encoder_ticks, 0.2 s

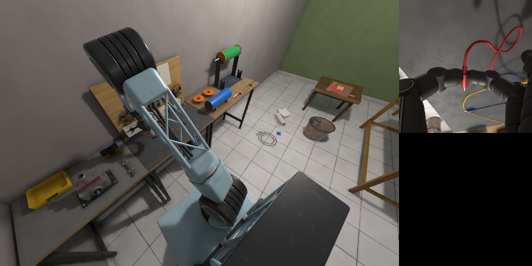R joints -17 36 -14 107 -3 35 14, 715 21 96, 7 -17 -98, 99 -10 9, 4, tips 0 -15 157, 30 95 177, 0 12 160, -30 95 176. Torso joints 531. Base. Camera 1 155 829, 52 -41 -75, -62 -78 0
1852,2454,1884,3267,2015,2445,2207,4,0,-15,157,30,95,177,0,12,160,-30,95,176,531,0,0,2048

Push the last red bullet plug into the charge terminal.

1892,2444,1942,3281,1979,2390,2072,0,0,2,146,30,95,177,0,-18,137,-30,95,176,531,0,0,2048
